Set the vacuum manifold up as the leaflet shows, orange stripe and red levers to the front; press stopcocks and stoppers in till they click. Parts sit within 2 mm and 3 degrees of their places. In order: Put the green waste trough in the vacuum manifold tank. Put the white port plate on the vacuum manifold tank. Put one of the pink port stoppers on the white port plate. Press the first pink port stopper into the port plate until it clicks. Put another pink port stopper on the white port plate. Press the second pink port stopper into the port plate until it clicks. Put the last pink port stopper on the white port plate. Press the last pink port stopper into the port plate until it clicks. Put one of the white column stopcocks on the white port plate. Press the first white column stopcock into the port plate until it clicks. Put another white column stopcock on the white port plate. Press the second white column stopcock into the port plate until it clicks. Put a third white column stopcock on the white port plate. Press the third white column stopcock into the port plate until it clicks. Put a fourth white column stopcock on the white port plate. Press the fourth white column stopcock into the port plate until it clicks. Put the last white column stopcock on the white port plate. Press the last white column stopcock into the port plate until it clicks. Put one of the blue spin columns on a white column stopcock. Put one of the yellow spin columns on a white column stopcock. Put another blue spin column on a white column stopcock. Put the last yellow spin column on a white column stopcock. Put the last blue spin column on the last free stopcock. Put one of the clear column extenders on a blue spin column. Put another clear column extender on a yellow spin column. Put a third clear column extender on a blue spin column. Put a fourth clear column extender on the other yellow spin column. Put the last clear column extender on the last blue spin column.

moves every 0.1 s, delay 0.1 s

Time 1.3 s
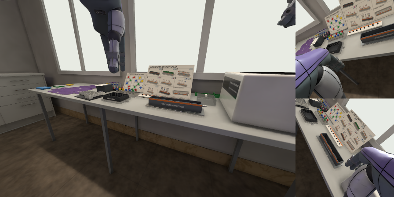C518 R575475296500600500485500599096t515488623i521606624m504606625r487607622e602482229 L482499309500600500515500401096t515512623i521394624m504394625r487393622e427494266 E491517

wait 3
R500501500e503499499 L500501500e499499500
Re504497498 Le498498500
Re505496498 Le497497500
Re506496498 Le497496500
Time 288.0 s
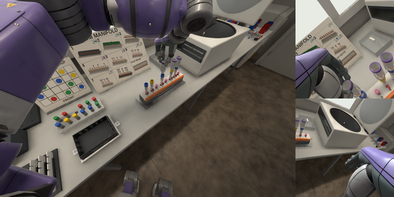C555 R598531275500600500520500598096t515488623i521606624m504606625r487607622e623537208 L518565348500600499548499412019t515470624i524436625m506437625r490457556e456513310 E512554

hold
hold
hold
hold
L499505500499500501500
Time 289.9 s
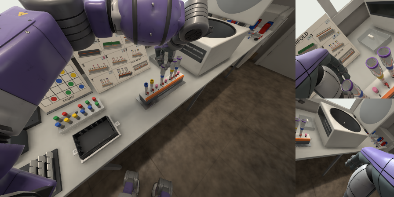C555 R598531275500600500520500598096t515488623i521606624m504606625r487607622e623537208 L517570348499600499548499412027t515474624i524432625m507433625r490457556e456517311 E512554

Lr500501505
Lr500501505
L499499500r500501505
L492492498r500501505
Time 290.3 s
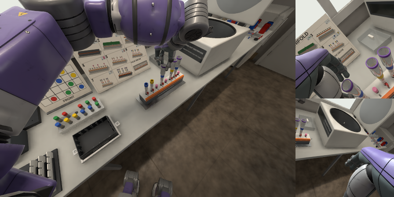C555 R598531275500600500520500598096t515488623i521606624m504606625r487607622e623537208 L517570348499600499548499412035t515478624i524428625m507428625r490459563e456516311 E512554

L481487495500499500500
L461492490500498500500e462493499
L445502486500497500500e448491496
L436507484500497500500e441490490
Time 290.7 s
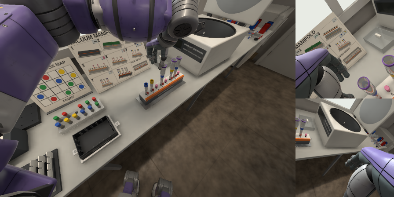C555 R598532275500600500520500598096t515488623i521606624m504606625r487607622e622538209 L503568344499600499550500414035t515478624i524428625m507428625r490459566e441514310 E512554

L436509484500497500500e441495486
L436510483499497500500e441503482
L438509484499497500500e442506477
L435510484499497501500e442507471
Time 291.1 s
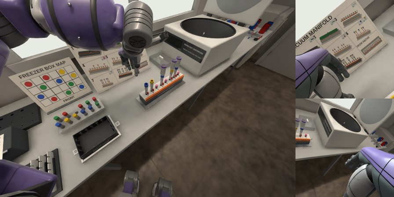C555 R598532275500600500520500598096t515488623i521606624m504606625r487607622e622538209 L476572337500600499554499416035t515478624i524428625m507428625r490459566e416514302 E512554

L435510483500497501500e443508465
L436509483500497500500
L436509483500497500500
L436510484499497501500
